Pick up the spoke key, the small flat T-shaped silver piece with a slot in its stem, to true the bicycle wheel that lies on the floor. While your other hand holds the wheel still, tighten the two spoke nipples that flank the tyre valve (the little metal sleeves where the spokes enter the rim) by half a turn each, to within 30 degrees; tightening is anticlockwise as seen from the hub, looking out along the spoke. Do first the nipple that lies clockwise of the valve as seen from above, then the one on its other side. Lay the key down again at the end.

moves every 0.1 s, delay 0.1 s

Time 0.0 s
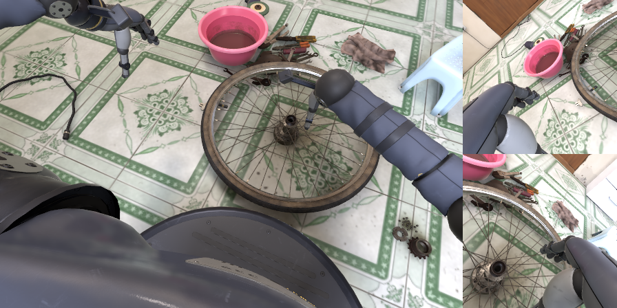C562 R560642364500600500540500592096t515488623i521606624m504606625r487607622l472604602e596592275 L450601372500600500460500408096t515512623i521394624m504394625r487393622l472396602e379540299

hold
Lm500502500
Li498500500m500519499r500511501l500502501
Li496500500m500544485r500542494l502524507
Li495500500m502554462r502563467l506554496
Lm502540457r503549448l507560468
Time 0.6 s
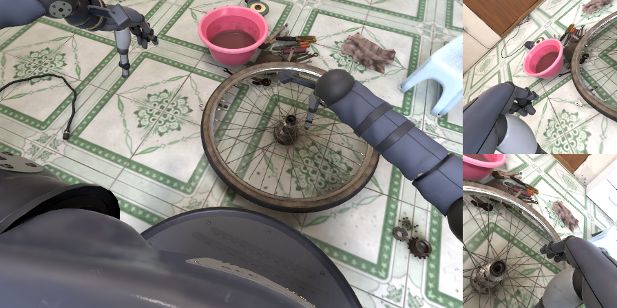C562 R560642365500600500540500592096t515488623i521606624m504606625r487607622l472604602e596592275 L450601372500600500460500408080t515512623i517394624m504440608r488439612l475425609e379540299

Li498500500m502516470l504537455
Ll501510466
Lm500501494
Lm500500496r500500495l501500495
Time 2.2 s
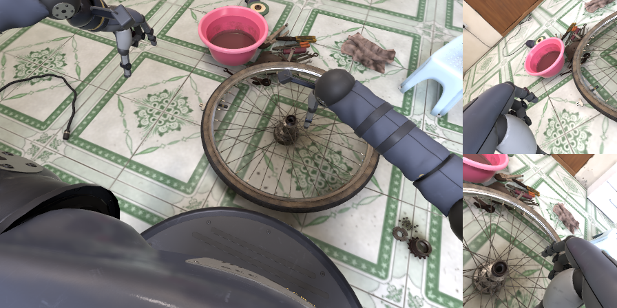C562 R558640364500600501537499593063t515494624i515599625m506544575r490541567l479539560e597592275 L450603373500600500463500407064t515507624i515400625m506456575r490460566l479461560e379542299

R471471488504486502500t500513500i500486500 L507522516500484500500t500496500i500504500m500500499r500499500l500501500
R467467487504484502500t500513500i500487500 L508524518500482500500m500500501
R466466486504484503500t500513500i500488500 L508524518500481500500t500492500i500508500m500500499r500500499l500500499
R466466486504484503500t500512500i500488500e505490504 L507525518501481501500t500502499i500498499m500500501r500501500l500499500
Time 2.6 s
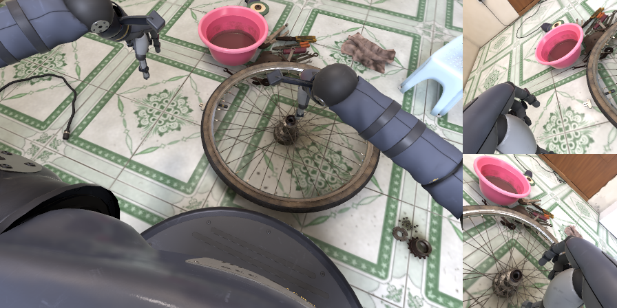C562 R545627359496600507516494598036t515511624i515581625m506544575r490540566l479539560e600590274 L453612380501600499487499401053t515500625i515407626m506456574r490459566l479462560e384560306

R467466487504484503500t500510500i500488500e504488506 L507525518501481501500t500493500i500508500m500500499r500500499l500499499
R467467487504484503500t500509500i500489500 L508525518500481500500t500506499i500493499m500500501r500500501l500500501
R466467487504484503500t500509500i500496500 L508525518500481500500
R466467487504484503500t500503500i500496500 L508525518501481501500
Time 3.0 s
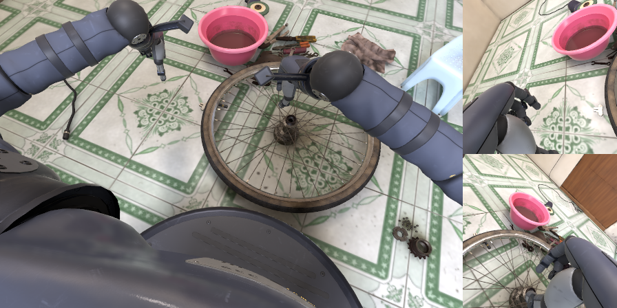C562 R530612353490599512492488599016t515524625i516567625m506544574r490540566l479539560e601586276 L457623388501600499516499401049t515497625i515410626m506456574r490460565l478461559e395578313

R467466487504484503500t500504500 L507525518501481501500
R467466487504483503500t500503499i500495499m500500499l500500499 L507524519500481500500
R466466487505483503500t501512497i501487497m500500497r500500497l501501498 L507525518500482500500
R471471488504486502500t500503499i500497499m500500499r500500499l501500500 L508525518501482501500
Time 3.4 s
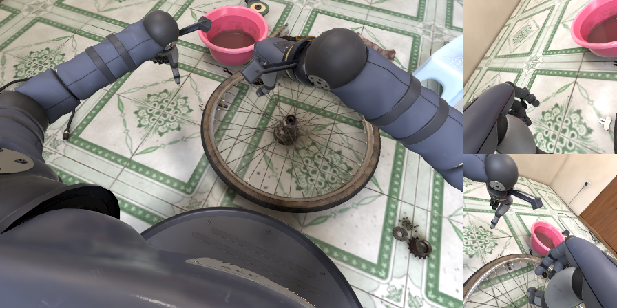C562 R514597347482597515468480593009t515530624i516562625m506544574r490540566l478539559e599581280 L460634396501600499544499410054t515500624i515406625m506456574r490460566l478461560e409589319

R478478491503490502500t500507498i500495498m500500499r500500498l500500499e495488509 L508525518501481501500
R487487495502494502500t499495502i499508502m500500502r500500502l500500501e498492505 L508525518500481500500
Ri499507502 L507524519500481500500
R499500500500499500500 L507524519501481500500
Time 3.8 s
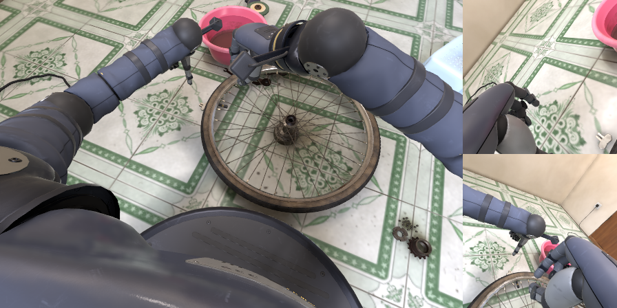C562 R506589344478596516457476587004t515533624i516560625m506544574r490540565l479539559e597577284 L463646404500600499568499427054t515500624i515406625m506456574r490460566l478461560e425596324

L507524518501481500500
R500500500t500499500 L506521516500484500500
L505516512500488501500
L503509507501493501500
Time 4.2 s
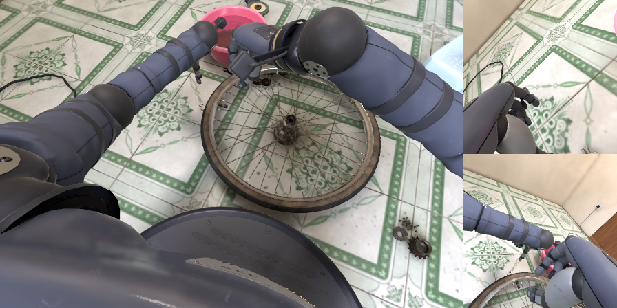C562 R506589344478596516456476587009t515530625i515564625m506544574r490540566l479539560e596577284 L466656412500600499585499447054t515500624i515406625m506456574r490460566l478461560e443597329

L501504502501497500500
hold
hold
hold
R500502500 L500502500
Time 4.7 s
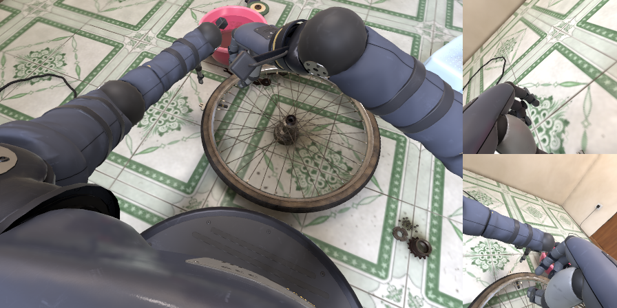C562 R506589344478596516456476587009t515529625i515564625m506544574r490540566l479539560e596577284 L467657413500600500587500451054t515500624i515406625m506456574r490460566l478461560e449596330

R500509500e500510500 L500509500e499506502
R500518500e500518500 L500517500e499515502
R500524500e500523499 L499523500e501521500
R500523500e500522499 L500523500e503520500
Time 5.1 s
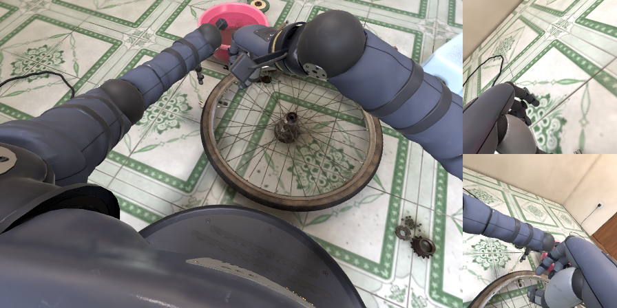C562 R503592340478596516457476587009t515529625i515564625m506544574r490540566l479539560e593579280 L464661409500600500587500450054t515500624i515406625m506456574r490460566l478461560e446596327

R500521500e500520499 L500521500e502519500
R500518500e500518500 L501518500e500518501
R500517500e500518501 L501517500e500518501
R500515500e500517501 L500515501e499519501
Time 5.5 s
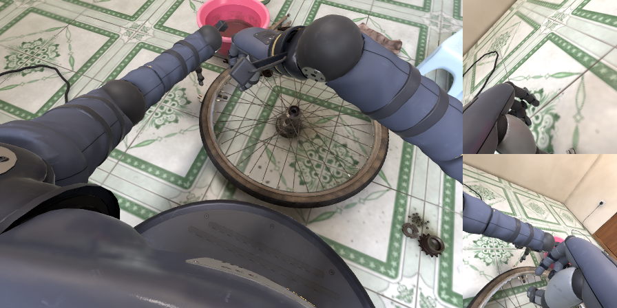C562 R504595340478596516456476587009t515529625i515564625m506544574r490540566l479539560e595581279 L465663408500600500587500451054t515500624i515406625m506456574r490460566l478461560e448598326

R500508500e500512502 L500509500e497515501
hold
hold
hold
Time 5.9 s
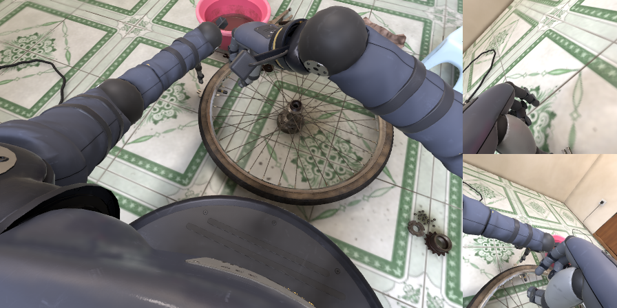C562 R507589343478596516457476587009t515529625i515564625m506544574r490540566l479539560e597577282 L468658411500600500587500450054t515500624i515406625m506456574r490460566l478461560e450595329

hold
L500503500
L499513500500501500500
L498524501
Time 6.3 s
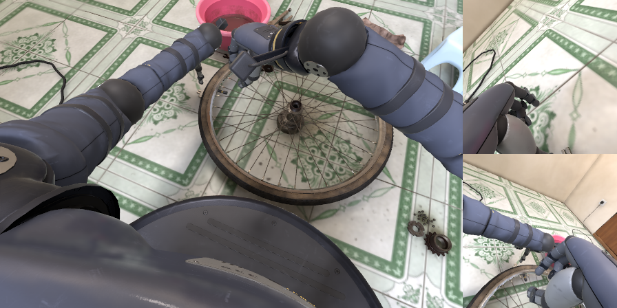C561 R507589343478596516457476587009t515529625i515564625m506544574r490540566l479539560e597578282 L468659412500600500587500450054t515500624i515406625m506456574r490460566l478461560e450596329

L499526500500501500500
L500520500
L500513500
L499507500
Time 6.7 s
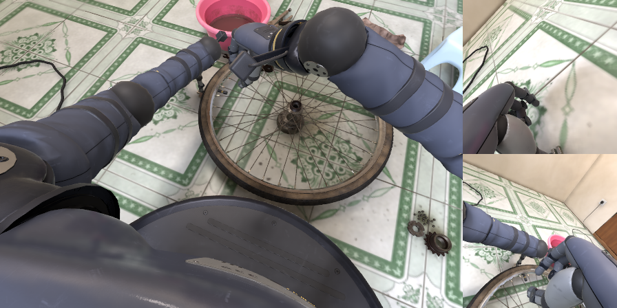C561 R507589343478596516457476587009t515529625i515564625m506544574r490540566l479539560e597578282 L467669411500600500586500449054t515500624i515406625m506456574r490460566l478461560e455597329

L494504499
L488504498
L481503498
L477503497t499496501
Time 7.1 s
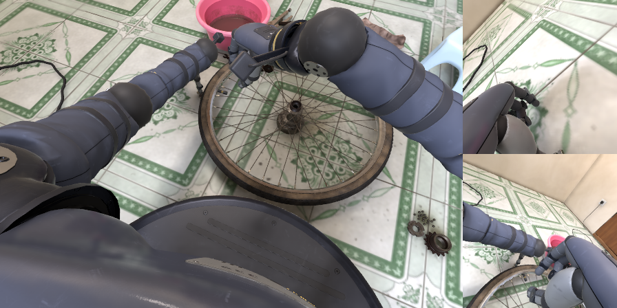C561 R507589343478596516457476587009t515529625i515564625m506544574r490540566l479539560e597578282 L464670412501600500586499449058t516504624i515406625m506456574r490460566l478461560e454597329

L478503497t499495501
L482502498
L490495499t500499500
L497493499
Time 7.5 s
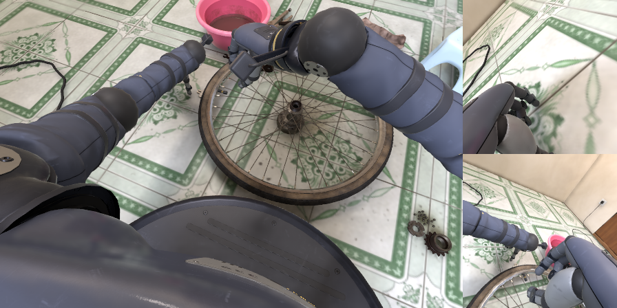C561 R507589343478596516457476587009t515529625i515564625m506544574r490540566l479539560e597578282 L456670411500600500586500449054t515500625i515406625m506456574r490460566l478461560e446598327

L500494500t500501500
hold
hold
hold
L501496499t500496499i500507495
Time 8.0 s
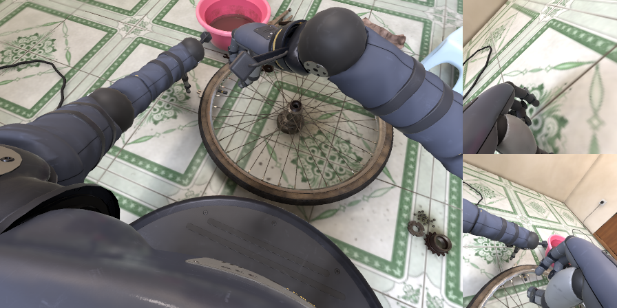C561 R507589343478596516457476587009t515529625i515564625m506544574r490540566l479539560e597578282 L456668411500600500586500449055t515501625i515406625m506456574r490460566l478461560e444598327

L503493498t500491494i500512488
L505494497t500489488i501513483
L506497496t501489484i501510488
L508497495t501490487i500503494
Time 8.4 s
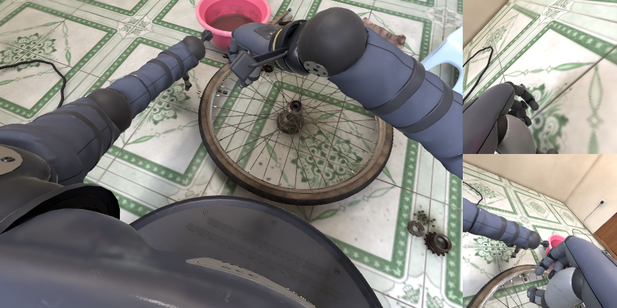C561 R507589343478596516457476587009t515529625i515564625m506544574r490540566l479539560e597578282 L457666410500600500586500449038t515491619i516420613m506456574r490460566l478461560e443599326

L509497494t500495493i500503498
L510497494t500497498
L510499494t500498500
L510500494t500495499i500503499m500500499r500500499l501500499
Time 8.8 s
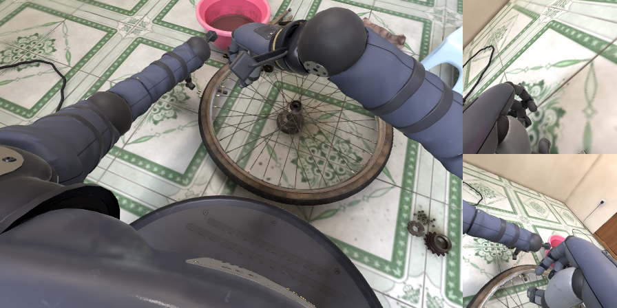C561 R507589343478596516457476587009t515529625i515564625m506544574r490540566l479539560e597578282 L461665408500600500586500449027t516482607i516425607m506456574r490460566l478461560e443600325

L508500494t500499499i500501500m500500501r499500500l501500500
L507500496t500501500i500500501m500500501
L504500498r500500501
L502500499
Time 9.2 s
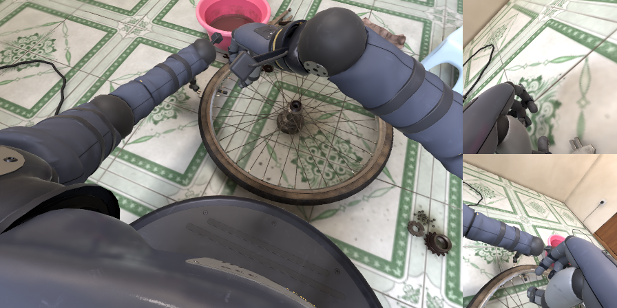C561 R507589343478596516457476587009t515529625i515564625m506544574r490540566l479539560e597578282 L465665405500600500586500449024t516480606i516426607m506456574r490460566l479461559e444601325

hold
hold
hold
Lt499507505i499492506
Lt499511513i498484517
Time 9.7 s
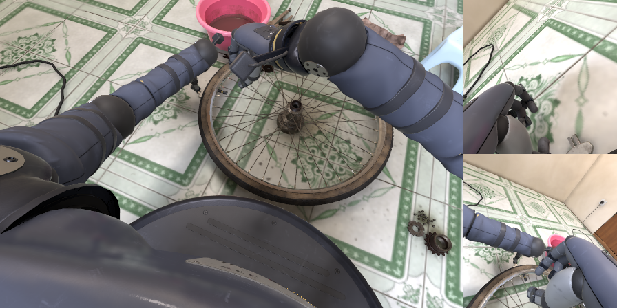C561 R507589343478596516457476587009t515529625i515564625m506544574r490540566l479539560e597578282 L465665405500600500586500449025t516481607i516425608m506456575r490460566l479461560e444601324

Lt499519516i499477515
Lt498523511i500481508
Lt500519503
Li500494499
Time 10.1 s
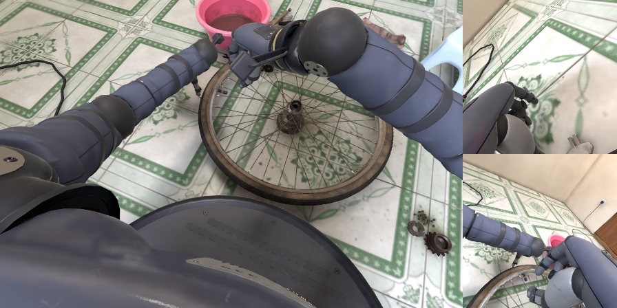C561 R507589343478596516457476587009t515529625i515564625m506544574r490540566l479539560e597578282 L465665405500600500586500449063t514506624i515399625m506456575r490460566l479461560e444601324

hold
hold
hold
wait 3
L503502505
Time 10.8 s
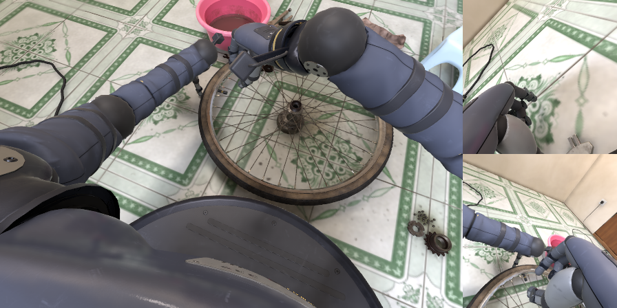C561 R507589343478596516457476587009t515529625i515564625m506544574r490540566l479539560e597578282 L465665405500600500586500449071t515512623i515395624m506456575r490460566l479461560e444601324

L507504509
L509505511
L509506511
L506509508
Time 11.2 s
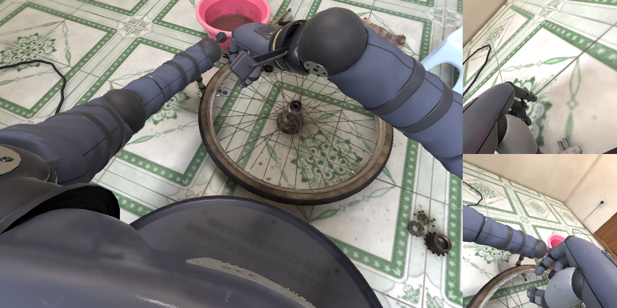C561 R507589343478596516457476587009t515529625i515564625m506544574r490540566l479539560e597578282 L468667409500600500586500449071t515512623i515395624m506456575r490460566l479461560e450599327

L503510504
L501508501
L500505500
L500503500
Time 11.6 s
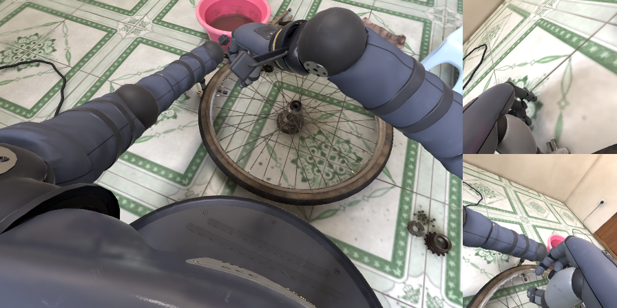C561 R507589343478596516457476587009t515529625i515564625m506544574r490540566l479539560e597578282 L469671410500600500586500449071t515512623i515395624m506456575r490460566l479461560e457598328

hold
hold
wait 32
L499500500t499498501i500502501
L496500502t499485502i500514502
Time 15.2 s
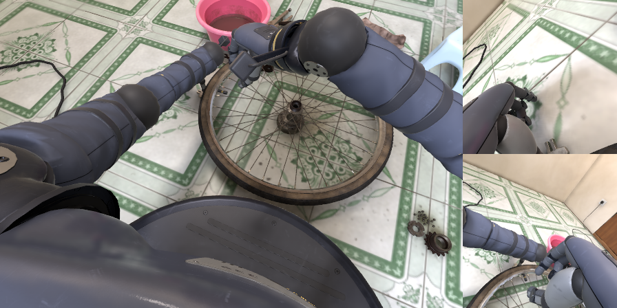C561 R507589343478596516457476587009t515529625i515564625m506544574r490540566l479539560e597578282 L469672410500600500586500449071t515512623i515395624m506456575r490460566l479461560e457598328

L492499504t500483499i500516499
L488499506i500513496
L486500506t500492493i500511487
L486499506t501490486i501511484
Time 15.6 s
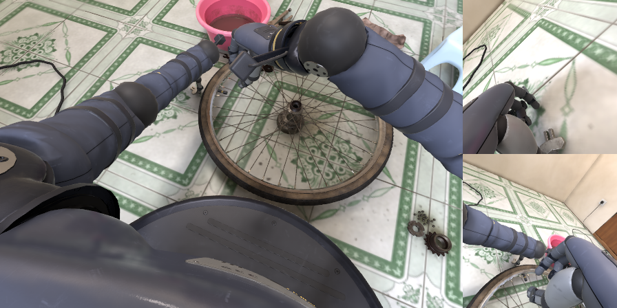C561 R507589343478596516457476587009t515529625i515564625m506544574r490540566l479539560e597578282 L465671412500600500586500449045t515495622i515413622m506456575r490460566l479461560e456597329

L489499505t501490486i502510488
L495496503t501492490i501503495
L501492500i500502499
L502489499t500497498
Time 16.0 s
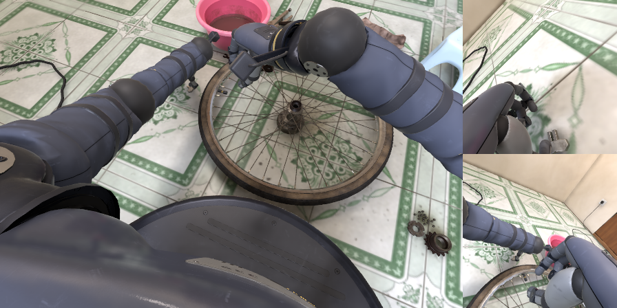C561 R507589343478596516457476587009t515529625i515564625m506544574r490540566l479539560e597578282 L462670414500600500586500449028t516483608i516424608m506456575r490460566l479461560e455596330

L501489499500501500500t500495499i501504499m500500499r500500499
L502492499t500490498i501509497m500500497r500500497l500500498
L502496498499502500500t501500500i500499500m501500500r499500500l500500499
L503497497499502500500t500503500i499497501m500500501r500500501l500500501e493500500
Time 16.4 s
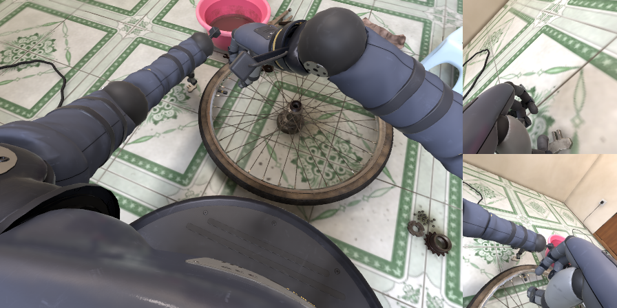C561 R507589343478596516457476587009t515529625i515564625m506544574r490540566l479539560e597578282 L462666413500600500585500448017t516476606i517431606m506456573r490460565l479461559e452596329

L504496497500503500500l500500501
L505497497500503500500
L504499497500503500500
L505500497500504500500
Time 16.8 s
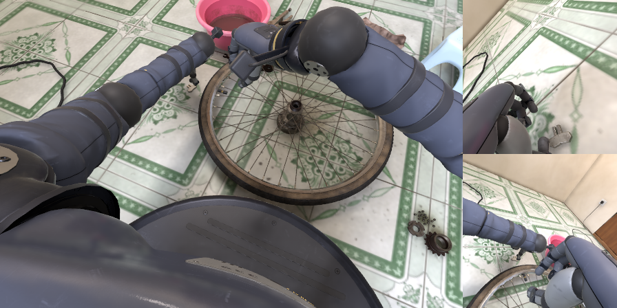C561 R507589343478596516457476587009t515529625i515564625m506544574r490540566l479539560e597578282 L464665412500600500583500444024t516480606i516426607m506456574r490460566l478461560e449597328

L505500497500504500500
L505500497500504500500
L504500497500503500500
L504500498500502500500
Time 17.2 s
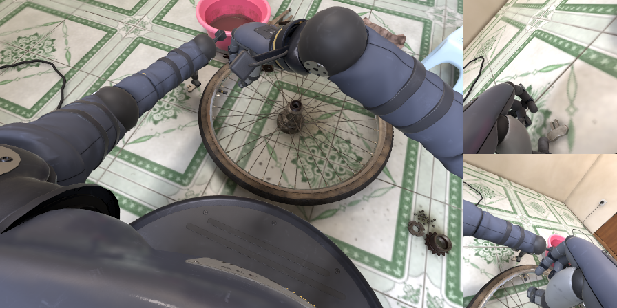C561 R507589343478596516457476587009t515529625i515564625m506544574r490540566l479539560e597578282 L466665411500600500580500439024t516480606i516426607m506456574r490460566l478461560e447598327

L503500499500502500500
L502499499
L500499499500501500500
L500500500
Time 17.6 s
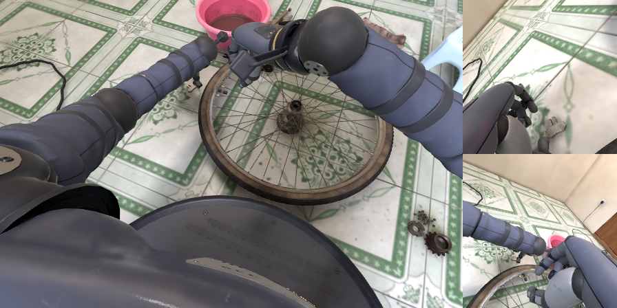C561 R507589343478596516457476587009t515529625i515564625m506544574r490540566l479539560e597578282 L467665410500600500578500438024t516480606i516426607m506456574r490460566l478461560e446599327

hold
hold
hold
L499514503500502500500
L499527507500504500500
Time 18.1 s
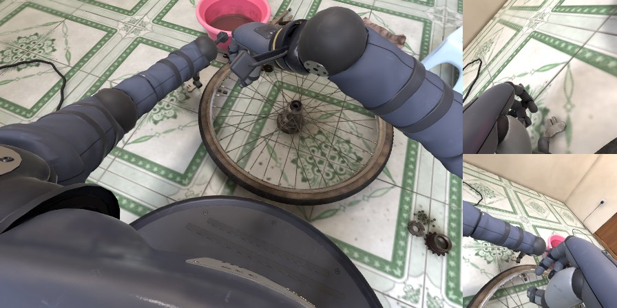C561 R507589343478596516457476587009t515529625i515564625m506544574r490540566l479539560e597578282 L467665410500600500578500437024t516480606i516426607m506456574r490460566l478461560e446599327

L500525505
L500515502
L500509500501500500500
L500505500
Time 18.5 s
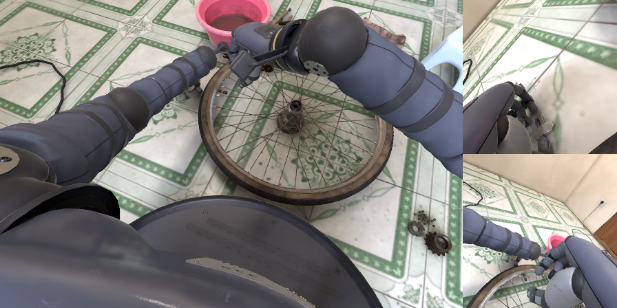C561 R507589343478596516457476587009t515529625i515564625m506544574r490540566l479539560e597578282 L467675412500600499576500434024t516480606i516426607m506456574r490460566l478461560e452599327

hold
hold
L500501499t500497500i500504500
Lt500496500
Li501504500
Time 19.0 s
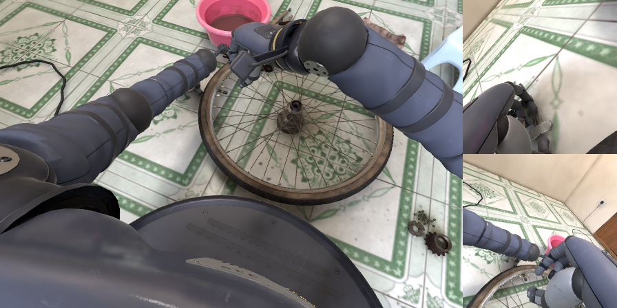C561 R507589343478596516457476587009t515529625i515564625m506544574r490540566l479539560e597578282 L467676412500600500576500434023t516480606i517427607m506456574r490460566l478461560e453599327

Lt501496501i501504501
Li501504501
Lt501497500i500504501
Li500505500
